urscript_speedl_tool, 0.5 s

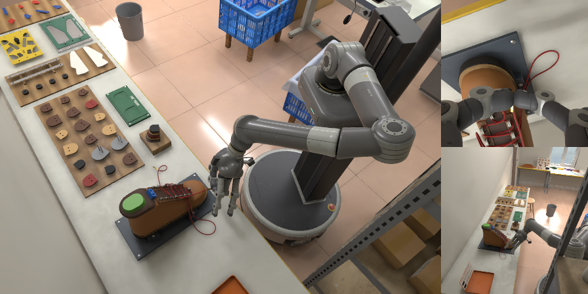R 29 1022 522, -35 88 -31, 32 -20 -93, 0, tips 0 -12 158, 30 101 173, 0 7 161, -30 101 173. Base. Camera 1128, 4 82 57, 100 -5 0

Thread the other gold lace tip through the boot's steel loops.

speedl(in_tool([-0.045, -0.075, 0.033, 0.07, 0.39, -1.18]), a=5)
rq_move(255)
set_thumb([0.000, 0.000, 0.000])
set_index([0.000, 0.000, 0.000])
set_middle([0.000, 0.000, 0.000])
set_ring([0.000, 0.000, 0.000])
set_base([0.000, 0.000, 0.000])
